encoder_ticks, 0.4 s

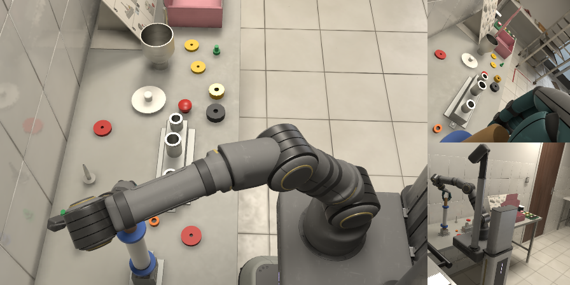R joints -13 29 15 64 -37 109 124, 483 73 350, 0 0 -100, -21 -98 -1, 24, tips 13 17 105, 18 55 106, 4 53 105. Torso joints 576. Base. Camera 301 469 1214, 3 -54 -84, -100 -4 0
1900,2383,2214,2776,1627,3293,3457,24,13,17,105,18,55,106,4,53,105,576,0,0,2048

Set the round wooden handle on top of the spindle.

1942,2233,2253,2990,1578,3063,3219,32,13,13,105,18,61,106,4,59,105,576,0,0,2048
